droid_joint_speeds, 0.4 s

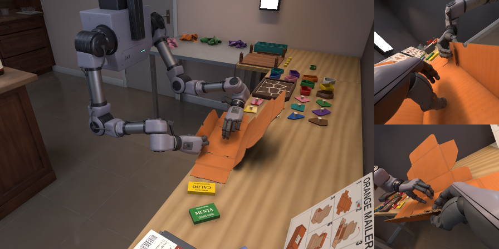R joints -1 7 108 66 -62 17, 476 -95 869, -6 92 -38, 100 6 0, 11, tips 15 34 123, 21 58 124, 5 61 124, -12 41 59, -27 38 54. L joints 31 -11 75 46 -92 -72, 564 11 848, 4 -33 -94, -9 94 -33, 47, tips 15 -16 124, 23 -78 125, 5 -78 125, -11 -40 66, -27 -38 59. Torso joints 439. Base. Camera 900 -1032 1551, -40 76 -51, 89 46 0

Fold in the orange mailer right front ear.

[0.00, 0.00, 0.00, 0.00, 0.00, 0.00, 1.00, -0.001, 0.005, -0.001, -0.001, -0.008, -0.001, 0.000, -0.008, -0.004, 0.000, 0.005, -0.008, 0.000, 0.003, -0.005, 0.00, 0.00, 0.00, 0.00, 0.00, 0.00, 0.48, -0.002, -0.002, 0.002, 0.000, 0.000, 0.000, 0.000, 0.000, 0.000, 0.000, 0.000, 0.000, 0.000, 0.000, 0.000, 0.000, 0.000, 0.000, 0.000]
